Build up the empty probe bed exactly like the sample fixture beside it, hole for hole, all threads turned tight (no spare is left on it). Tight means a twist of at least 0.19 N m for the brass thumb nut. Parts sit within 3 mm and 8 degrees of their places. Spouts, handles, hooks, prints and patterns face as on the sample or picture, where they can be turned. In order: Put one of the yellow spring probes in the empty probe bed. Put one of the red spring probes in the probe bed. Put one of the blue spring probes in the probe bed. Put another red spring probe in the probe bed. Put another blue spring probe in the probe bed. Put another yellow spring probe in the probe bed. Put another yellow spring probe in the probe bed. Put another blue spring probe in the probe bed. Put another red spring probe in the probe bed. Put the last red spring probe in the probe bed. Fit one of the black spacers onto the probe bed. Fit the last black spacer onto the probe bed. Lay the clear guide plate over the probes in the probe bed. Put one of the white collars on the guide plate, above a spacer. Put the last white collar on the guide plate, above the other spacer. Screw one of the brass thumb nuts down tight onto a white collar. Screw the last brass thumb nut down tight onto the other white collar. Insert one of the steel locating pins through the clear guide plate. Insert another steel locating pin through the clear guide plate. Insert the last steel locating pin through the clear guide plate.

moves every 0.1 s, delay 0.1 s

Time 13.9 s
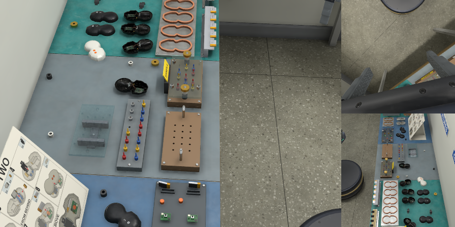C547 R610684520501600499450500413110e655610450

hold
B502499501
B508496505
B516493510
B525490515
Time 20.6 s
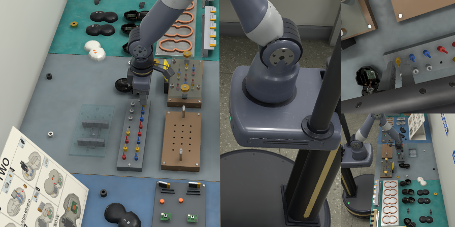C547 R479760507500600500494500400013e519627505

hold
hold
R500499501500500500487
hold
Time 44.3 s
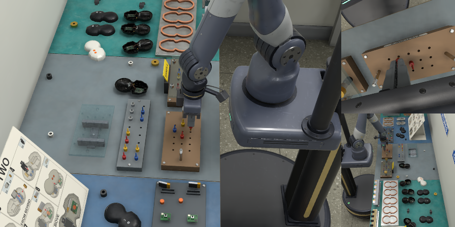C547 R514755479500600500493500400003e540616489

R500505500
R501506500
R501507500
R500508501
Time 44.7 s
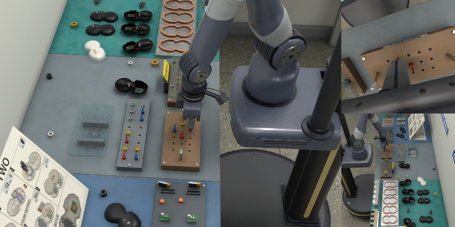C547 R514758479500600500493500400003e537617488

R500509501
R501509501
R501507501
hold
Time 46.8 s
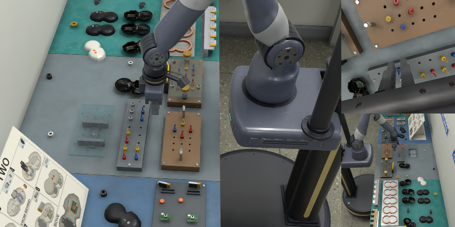C547 R487750489500600499493499400013e531619496

R481507507
R488510505
R495510502
R498507501
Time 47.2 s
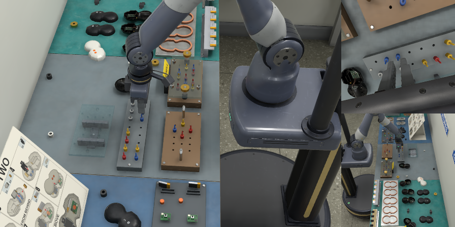C547 R478753492500600500493500400013e524623497

R500504501
hold
hold
R501500500
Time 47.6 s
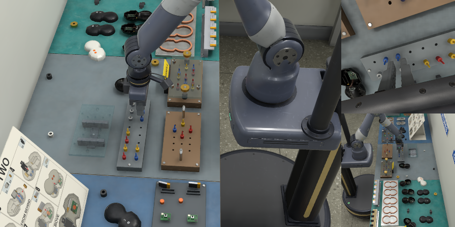C547 R477756492500600500493500400013e522625497

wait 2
R501503500
R501506500
R501509501
R501510501
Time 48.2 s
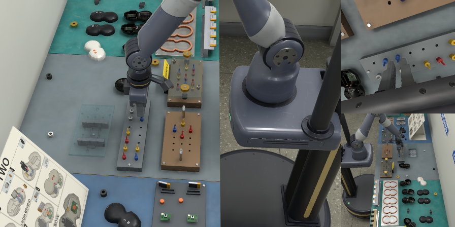C547 R477757492500600500493500400013e521626497

R501509500
R501507500
R501504500
hold
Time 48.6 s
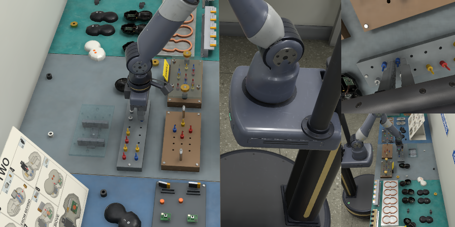C547 R477761492500600500493500400013e518628496

hold
R501499501500500500487
hold
hold
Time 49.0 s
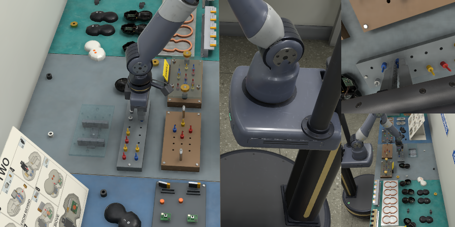C547 R477762492500600500493500400007e518628496

hold
hold
R500496500
R500491500
R501485501
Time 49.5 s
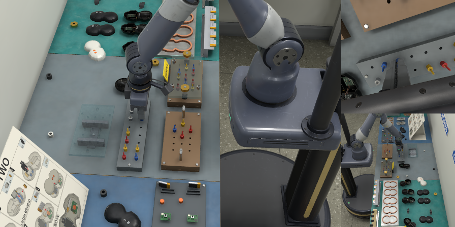C547 R477761492500600500493500400003e518628496

R502481501
R506473500
R513468498
R529474495
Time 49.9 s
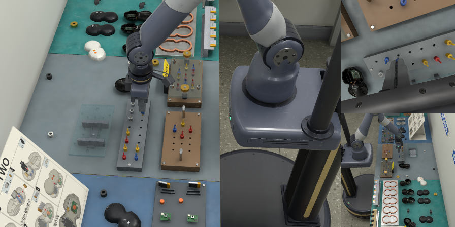C547 R479751492499600500493500400003e525623497

R544484492
R550492491
R550498491
R546502493
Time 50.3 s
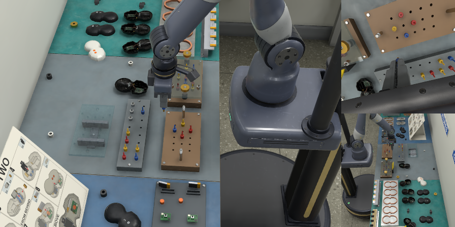C547 R497744488499600500493500400003e540615497

R540506494
R530512495
R520517497
R511518498
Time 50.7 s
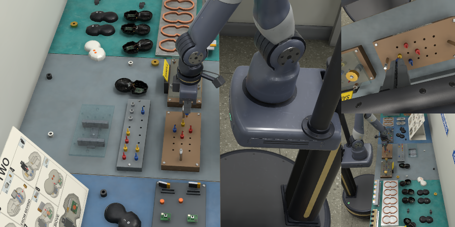C547 R513748485499600500493500400003e547612496

R506516499
R502512500
R500507501
R500503501
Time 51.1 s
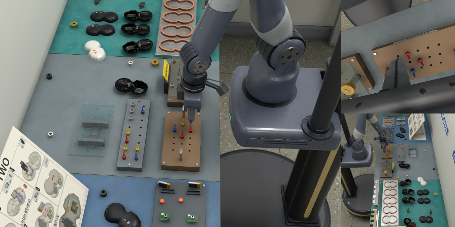C547 R515754485500600500493500400003e540615493

hold
hold
hold
R501501500
R501503500
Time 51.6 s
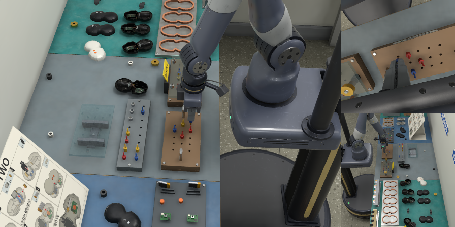C547 R515755485500600500493500400003e539616492

R500505501
R500505501
R500507500
R501508500
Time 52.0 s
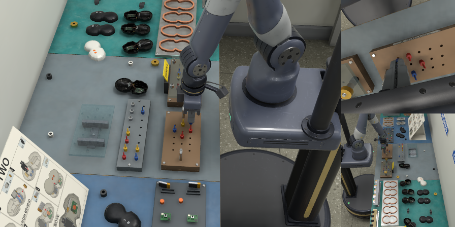C547 R515758485500600500493500400003e537617491

R501509501
R501509501
hold
hold
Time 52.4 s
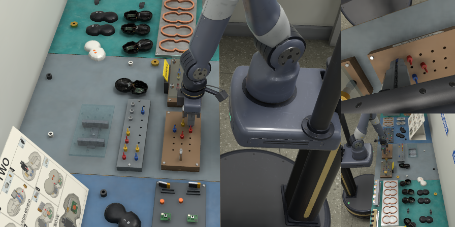C547 R515760485499600500493500400003e533619490

R500503500500500500510
hold
hold
R501500501
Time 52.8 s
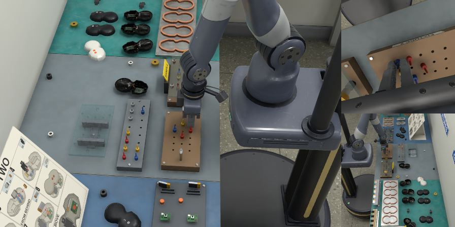C547 R515761485499600500493500400013e532619490

R501497501
R501491501
R499484500
R490477499
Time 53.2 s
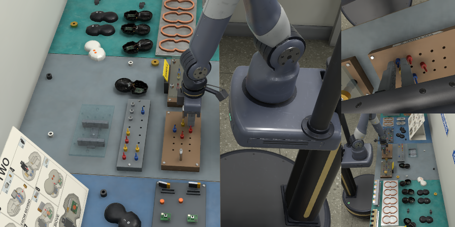C547 R515759485499600500493500400013e534619490

R478475497
R462483495
R451494493
R446500492
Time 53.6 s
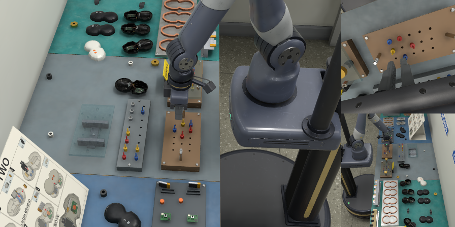C547 R503751483499600500493500400013e540615493

R447500492
R452500493500500500500
R457500494
R463501494
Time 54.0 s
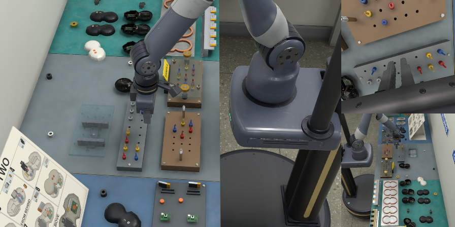C547 R480751480500600500493500400013e528621491

R470503495
R479508497
R488511499
R495510500
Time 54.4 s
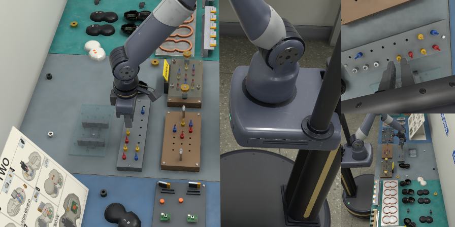C547 R469753478500600500493500400013e520627490

R499506501
R501503501
hold
hold
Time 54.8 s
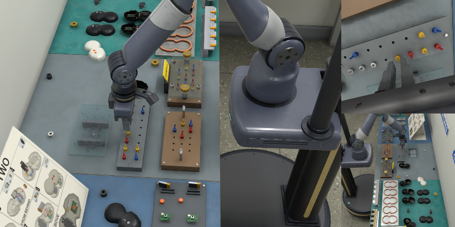C547 R468756478500600500493500400013e517629489

hold
R501505500
R500511501
R500512501
R500511501
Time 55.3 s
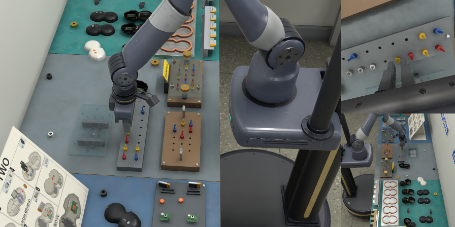C547 R468758478500600500493500400013e516631489

hold
R501501501
hold
R501500501500500500487
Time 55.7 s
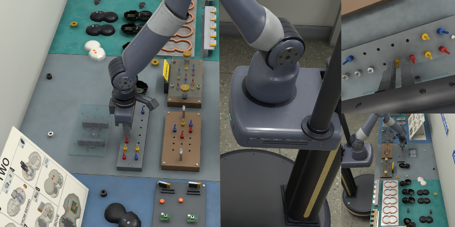C547 R468761478500600500493500400013e514632488

hold
hold
hold
R500497500
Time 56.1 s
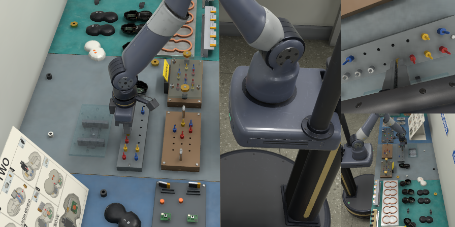C547 R468762478500600500493500400003e514632488

R500493500
R501488500
R501484501
R507480500
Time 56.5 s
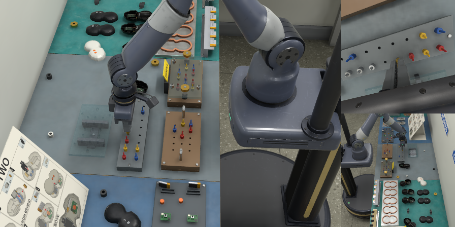C547 R468758478500600500493500400003e515631489

R517476499
R531480497
R544491495
R549498495
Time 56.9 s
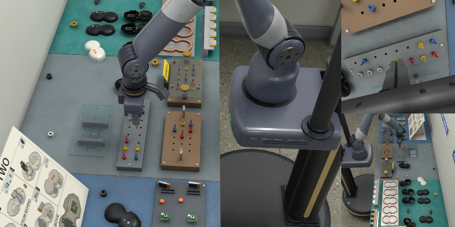C547 R475750477500600500493500400003e525624490

R547499496
R541501496
R534503497
R526506498
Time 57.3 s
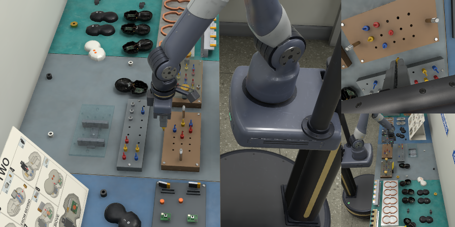C547 R494750475499600500493500400003e535618489

R516510499
R508512499
R503509500
R501505501
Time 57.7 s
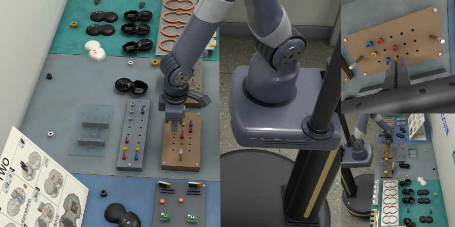C547 R502755474500600500493500400003e535618487

hold
hold
hold
R499501501
R499503501
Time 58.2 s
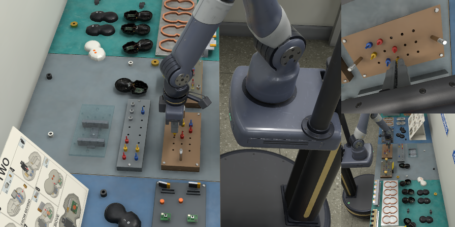C547 R502755474500600500493500400003e534619486

R500504501
R500505501
R500507501
R500508501
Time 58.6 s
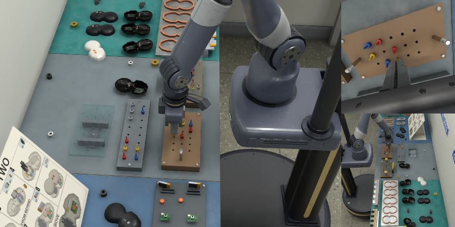C547 R502758474500600500493500400003e532620486

R501509500
R500509500
R500507501
hold
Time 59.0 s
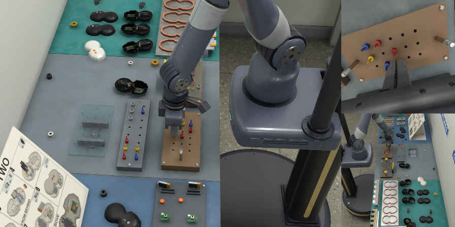C547 R502760474500600500493500400003e530622485

hold
R501503500500500500510
hold
hold
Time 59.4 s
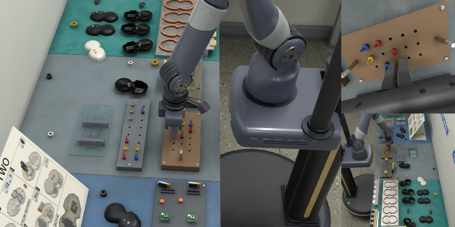C547 R502760474500600500493500400006e529622485

hold
R500498501
R500491501
R499483500
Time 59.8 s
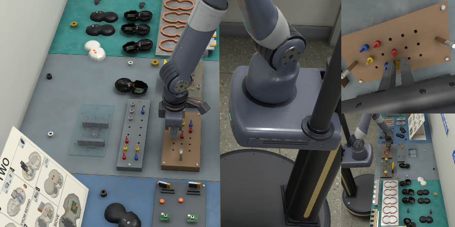C547 R502761474500600500493500400013e529623484

R494474498
R486471495
R473480489
R462491484
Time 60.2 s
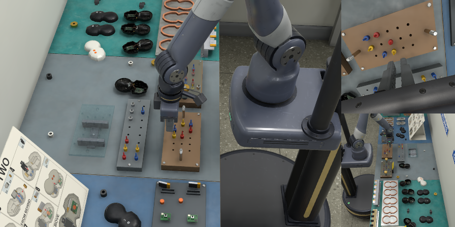C547 R497750472500600500493500400013e536618488

R459498482
R464500484
R471504488
R478509491
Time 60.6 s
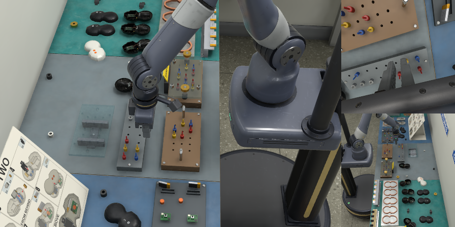C547 R483749465500600500493500400013e529622484

R486512495
R493513497
R497510499
R500506500
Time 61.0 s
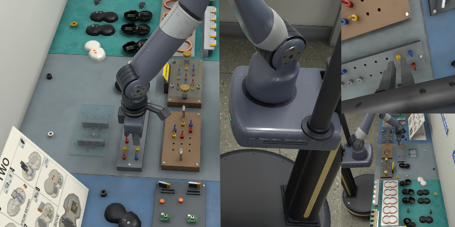C547 R475755462500600500493500400013e523627482

R501502501
hold
R501500501
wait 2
R501502501
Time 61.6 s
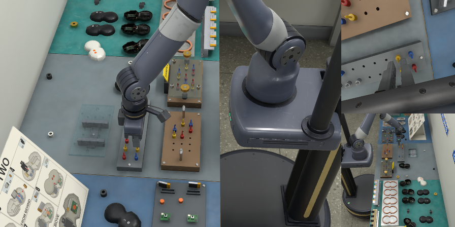C547 R475756462500600500493500400013e521628481

R500506501
R500509501
R500510501
R501508501
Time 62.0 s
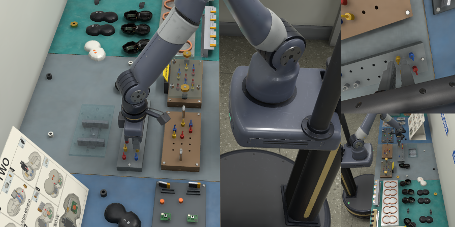C547 R475759462500600500493500400013e520630480

R500507500
hold
R501500501
R501499501500500500488
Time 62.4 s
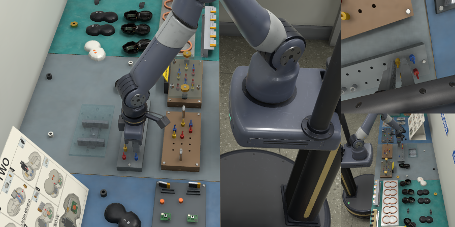C547 R475762462500600500493500400013e518632479

hold
hold
hold
R501498501
R501495501
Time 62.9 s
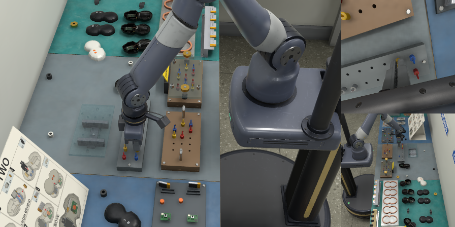C547 R475762462500600500493500400003e518632479

R501491501
R501486501
R503483501
R514481500
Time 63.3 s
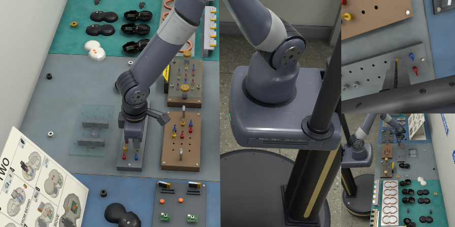C547 R475758462500600500493500400003e520630480

R528483500
R541489500
R550496500
R550499499
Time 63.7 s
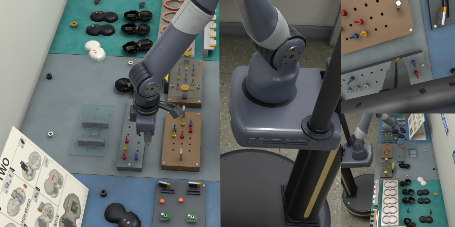C547 R486752462500600500493500400003e529623482

R545500499
R538500500
R532500501
R524504501
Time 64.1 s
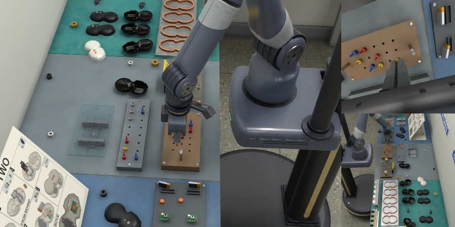C547 R505751461500600500493500400003e539618482

R516508500
R508509500
R503507500
hold
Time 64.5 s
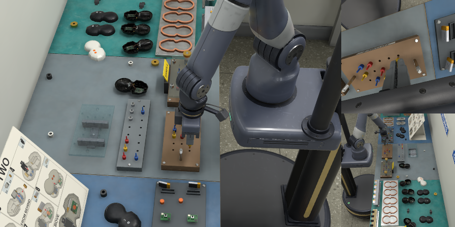C547 R513754461500600500493500400003e541618480

hold
hold
R500501501
R499503501
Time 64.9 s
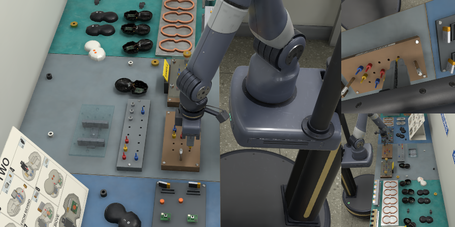C547 R513755461500600500493500400003e540618479

R499505501
R500505500
R501507500
R500508501
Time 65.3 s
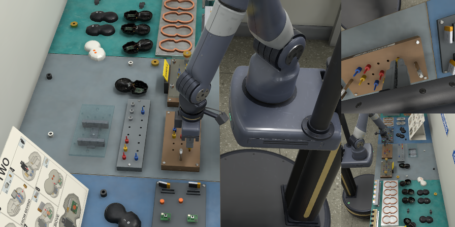C547 R513758461500600500493500400003e538619478

R500509501
R500509501
hold
R501504501
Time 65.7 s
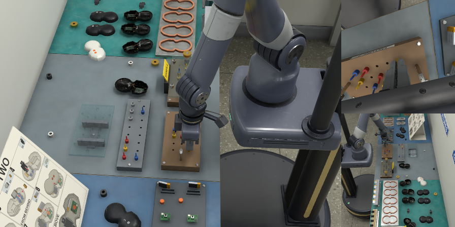C547 R513760461500600500493500400003e536621476

hold
hold
R501503501500500500510
hold
hold
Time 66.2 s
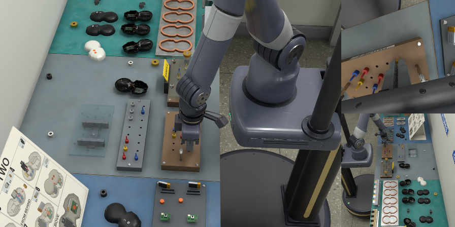C547 R513761461500600500493500400009e535621476

hold
R500494501
R500487501
R497479500
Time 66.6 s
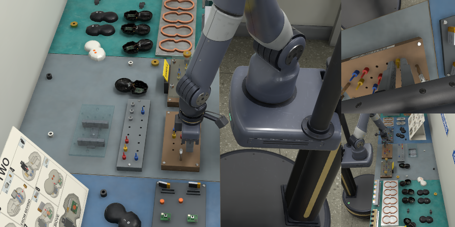C547 R513760461500600500493500400013e535621476

R490471499
R477474497
R463486495
R453495493
